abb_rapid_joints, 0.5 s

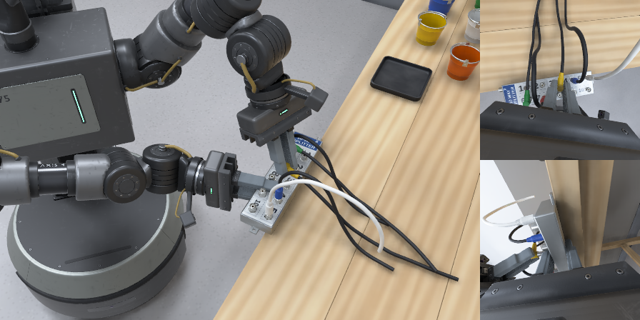R joints 105 -23 -105 79 1 -41 24, 493 395 811, 52 86 0, -1 0 -100, 22. L joints -13 144 33 105 -71 31 163, 491 415 878, 35 15 -93, 40 -92 1, 12. Torso joints 326. Camera 966 196 1497, -62 18 -76, 28 96 0
T_ROB_R: MoveAbsJ [104.8,-23.2,-104.6,78.6,1.3,-41.3,23.9], vmax, fine, tool0;
T_ROB_R: g_MoveTo 21.8;
T_ROB_L: MoveAbsJ [-13.5,143.6,33.4,104.9,-71.3,31.5,163.0], vmax, fine, tool0;
T_ROB_L: g_MoveTo 12.1;
Set_torso [325.7];

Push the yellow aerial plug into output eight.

T_ROB_R: MoveAbsJ [104.8,-22.9,-104.3,78.8,0.9,-40.5,23.8], vmax, fine, tool0;
T_ROB_R: g_MoveTo 0.3;
T_ROB_L: MoveAbsJ [-12.0,142.1,35.1,110.7,-70.3,31.0,165.2], vmax, fine, tool0;
T_ROB_L: g_MoveTo 0.5;
